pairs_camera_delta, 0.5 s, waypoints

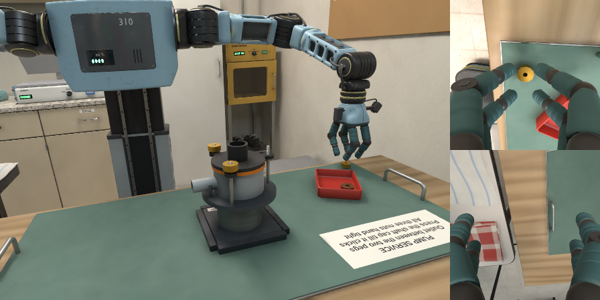R -455 -46 432, 4 94 33, 98 -9 15, 112, tips 19 -66 131, 19 66 131, -19 66 131, -19 -66 131. L 326 5 769, 4 94 33, 32 30 -90, 20, tips 19 18 131, 19 -18 131, -19 -18 131, -19 18 131. Base. Camera 322, -4 -94 -33

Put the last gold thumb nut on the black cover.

R: position x=+0 y=+0 z=+0 | L: position x=+0 y=+23 z=+7 rotation rx=+0.0 ry=+0.1 rz=+0.0 index index_x=+0 index_y=+0 index_z=+0 middle middle_x=+0 middle_y=+0 middle_z=+0 ring ring_x=+0 ring_y=+0 ring_z=+0 | base forward=+0 left=+0 turn_left=+0.0
